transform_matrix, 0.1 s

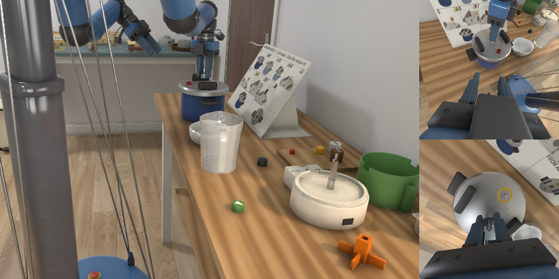R 548 74 173, 0 0 -100, 25 -97 0, 25. L 469 272 237, 28 -69 -67, -93 -37 -1, 42. Base. Camera -483 -931 488, 68 63 -37, 69 -72 5
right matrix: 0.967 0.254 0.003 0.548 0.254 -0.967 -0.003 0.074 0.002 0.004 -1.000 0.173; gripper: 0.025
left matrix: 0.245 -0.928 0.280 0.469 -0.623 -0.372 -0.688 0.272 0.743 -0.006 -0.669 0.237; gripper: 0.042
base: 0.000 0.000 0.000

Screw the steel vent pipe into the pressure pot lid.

right gripper: 0.000
